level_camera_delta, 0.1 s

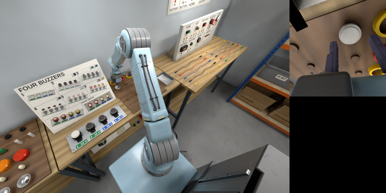R -198 612 610, -8 99 -6, -58 1 82, 51. Base. Camera 1467, 0 77 64, 100 0 0

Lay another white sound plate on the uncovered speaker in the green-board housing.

R500506500500500500501 B500500500
